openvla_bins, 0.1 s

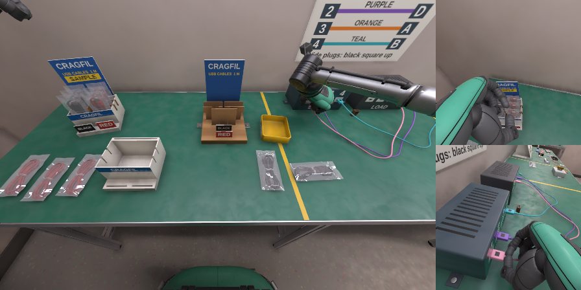R 338 -148 580, 6 23 97, 99 7 -7, 0, tips 18 40 107, 19 51 108, 6 45 63, -10 43 56, -22 42 51. L -336 -226 280, 34 39 86, 63 59 -51, 5, tips 17 -32 107, 18 -61 108, 6 -44 74, -10 -40 66, -22 -39 59. Base. Head 0 35. Camera 388, 0 -65 -76

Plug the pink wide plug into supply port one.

128 129 128 128 128 128 0 127 123 131 127 133 131 128 129 129 128 127 130 128 128 130 128 128 128 128 128 128 13 128 128 128 128 128 128 128 128 128 128 128 128 128 128 128 128 128 128 128 128
